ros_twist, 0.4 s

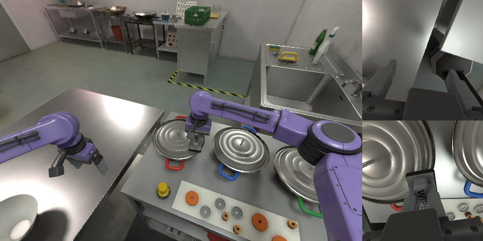R 548 -84 153, 1 1 -100, -24 -97 -1, 21. L 430 309 170, 0 0 -100, -26 -97 0, 94. Base. Camera 132 -3 681, 72 -3 -70, -4 -100 0

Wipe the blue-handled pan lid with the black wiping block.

right_twist: {linear: {x: -0.062, y: -0.212, z: -0.010}, angular: {x: 0.02, y: 0.01, z: 0.16}}
right_gripper: {position: 0.000}
left_twist: {linear: {x: 0.000, y: 0.000, z: 0.000}, angular: {x: 0.00, y: 0.00, z: 0.00}}
left_gripper: {position: 0.094}
cmd_vel: {linear: {x: 0.000, y: 0.000}, angular: {z: 0.000}}
